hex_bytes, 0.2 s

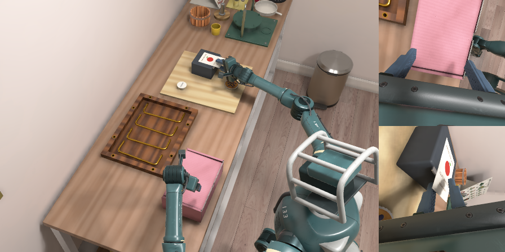R 150 1343 1497, -51 36 78, -24 -93 27, 25. L -11 1268 768, 16 91 39, 93 0 -37, 93. Base. Camera 1436, 0 77 63, 100 0 0

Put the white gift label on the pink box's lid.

7FD8477F5800800800FFF800800800800800800357800800800
